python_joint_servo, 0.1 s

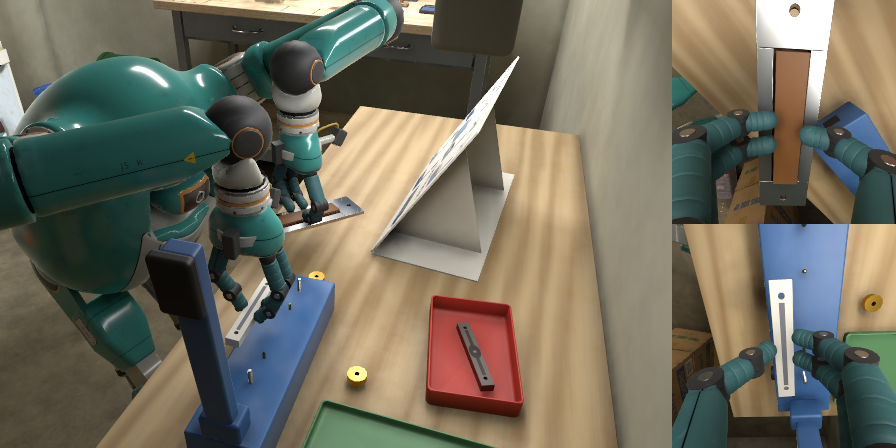R joints 140 79 -87 107 113 -94 43, 484 -210 120, 0 0 -100, 96 28 0, 13, tips 0 -15 145, 12 15 146, -12 15 147. L joints 147 48 -85 106 -62 87 62, 414 -1 119, 1 1 -100, 90 -43 0, 18, tips 0 22 130, 12 -14 133, -12 -14 131. Torso joints 325. Base. Camera 850 -608 588, -44 71 -55, 85 53 2
right.servo_j([2.441, 1.372, -1.524, 1.873, 1.980, -1.632, 0.742])
right.gripper.move(0.013)
right.move_thumb(0.000, -0.015, 0.145)
right.move_index(0.012, 0.015, 0.146)
right.move_middle(-0.012, 0.015, 0.147)
left.servo_j([2.561, 0.838, -1.479, 1.852, -1.085, 1.516, 1.090])
left.gripper.move(0.018)
left.move_thumb(0.000, 0.022, 0.130)
left.move_index(0.012, -0.014, 0.133)
left.move_middle(-0.012, -0.014, 0.131)
torso.move(0.325)
base.move(0.000, 0.000, 0.000)

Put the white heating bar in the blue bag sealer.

right.servo_j([2.429, 1.335, -1.521, 1.882, 1.973, -1.609, 0.781])
right.gripper.move(0.000)
right.move_thumb(0.000, -0.005, 0.141)
right.move_index(0.012, 0.006, 0.143)
right.move_middle(-0.012, 0.007, 0.144)
left.servo_j([2.562, 0.838, -1.478, 1.852, -1.084, 1.517, 1.091])
left.gripper.move(0.003)
left.move_thumb(0.000, 0.011, 0.124)
left.move_index(0.012, -0.009, 0.130)
left.move_middle(-0.012, -0.003, 0.123)
